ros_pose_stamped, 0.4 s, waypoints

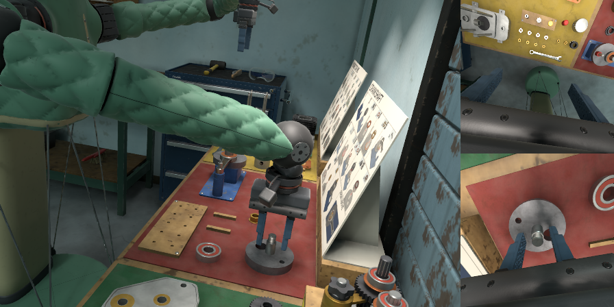R 843 -444 46, -1 -1 -100, -100 2 1, 40. L 635 224 362, 0 0 -100, 0 -100 0, 110. Base. Camera 847 -1135 475, -15 93 -35, 97 20 11
right_pose: {position: {x: 0.8434, y: -0.4444, z: 0.0460}, orientation: {x: 0.700, y: -0.714, z: -0.001, w: 0.005}}
right_gripper: {position: 0.0398}
left_pose: {position: {x: 0.6350, y: 0.2238, z: 0.3623}, orientation: {x: -1.000, y: -0.001, z: 0.001, w: 0.001}}
left_gripper: {position: 0.1100}
base: {forward: 0.0000, left: 0.0000, turn_left: 0.000}

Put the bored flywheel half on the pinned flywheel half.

right_pose: {position: {x: 0.8418, y: -0.4452, z: 0.0336}, orientation: {x: 0.703, y: -0.711, z: 0.001, w: -0.001}}
right_gripper: {position: 0.0000}
left_pose: {position: {x: 0.6346, y: 0.2235, z: 0.3625}, orientation: {x: -1.000, y: -0.001, z: 0.000, w: 0.001}}
